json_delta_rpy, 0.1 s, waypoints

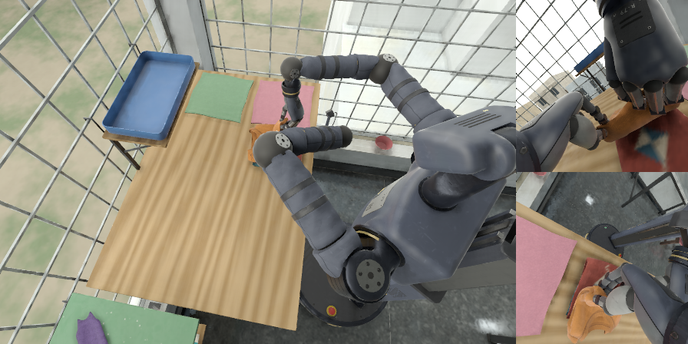R 553 -106 122, 38 33 -86, -88 -15 -44, 3, tips 19 41 124, 22 60 126, 4 58 125, -13 55 122, -27 54 110. L 482 -8 122, 40 28 -87, -69 -54 -49, 3, tips 8 -33 123, 21 -49 125, 10 -53 128, -13 -47 122, -28 -49 109. Base. Camera 172 412 934, 33 -32 -89, -72 -69 -2

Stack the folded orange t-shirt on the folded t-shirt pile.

{"right": {"position": {"x": -21.6, "y": -13.6, "z": -25.0}, "rotation": {"roll": -2.0, "pitch": 2.8, "yaw": 0.0}, "grip": 0.00, "thumb": {"thumb_x": -0.2, "thumb_y": 31.9, "thumb_z": -17.1}, "index": {"index_x": -1.6, "index_y": -20.1, "index_z": -8.5}, "middle": {"middle_x": 0.7, "middle_y": -9.1, "middle_z": -4.4}, "ring": {"ring_x": 0.6, "ring_y": -1.3, "ring_z": -0.6}, "little": {"little_x": -0.5, "little_y": -0.2, "little_z": 0.1}}, "left": {"position": {"x": -21.6, "y": -13.6, "z": -25.0}, "rotation": {"roll": -1.7, "pitch": 2.7, "yaw": 0.0}, "grip": 0.01, "thumb": {"thumb_x": 11.5, "thumb_y": -32.1, "thumb_z": -14.3}, "index": {"index_x": -2.8, "index_y": 19.1, "index_z": -10.1}, "middle": {"middle_x": -5.0, "middle_y": 15.1, "middle_z": -8.4}, "ring": {"ring_x": 0.0, "ring_y": 0.1, "ring_z": 0.0}, "little": {"little_x": 0.4, "little_y": -0.8, "little_z": -0.1}}}
